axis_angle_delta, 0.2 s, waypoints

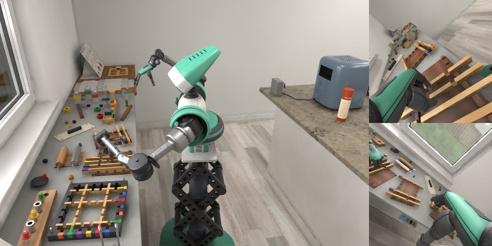R 319 -399 332, 1 1 -100, 98 17 1, 96, tips 15 -12 123, 21 106 124, 4 106 125, -13 107 122, -28 104 102. L 462 51 51, -1 1 -100, -12 99 1, 9, tips 15 -30 125, 15 -64 126, 7 -44 74, -10 -40 66, -22 -39 60. Base. Camera 30 1441 962, 1 -90 -44, -100 -1 -1

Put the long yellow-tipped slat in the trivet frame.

right position: 0.0 0.0 0.0
left position: 0.0 0.1 -1.1; rotation: -0.54 -0.22 0.82 0.1; gripper: 0.9; thumb: 0.0 0.0 0.0; index: 0.0 0.0 0.0; middle: 0.0 0.0 0.0; ring: 0.0 0.0 0.0; little: 0.0 0.0 0.0
base: 0.0 0.0 0.0
